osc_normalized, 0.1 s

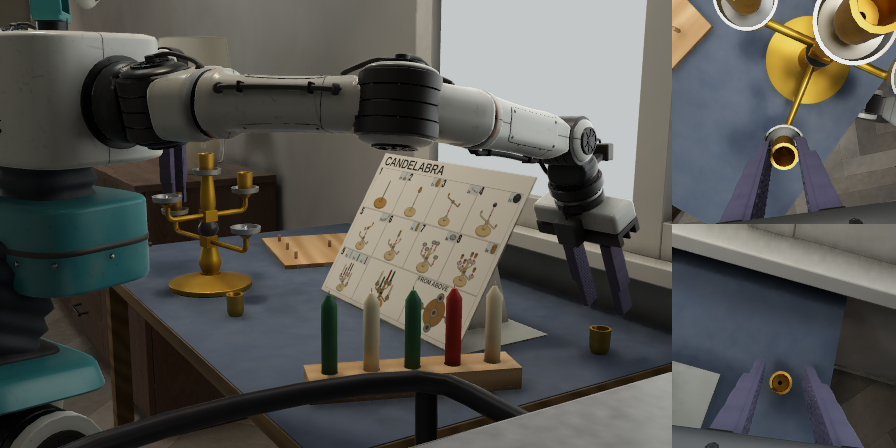R 498 -649 79, 42 -12 -90, -27 -96 0, 44. L 435 181 156, 0 0 -100, -95 -31 0, 29. Base. Camera -581 -980 401, 78 59 -19, 60 -80 0

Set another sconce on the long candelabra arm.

[0.000, 0.004, -0.041, 0.000, 0.000, 0.000, 0.31, 0.000, 0.000, 0.000, 0.000, 0.000, -0.201, 1.00, 0.000, 0.000, 0.000]
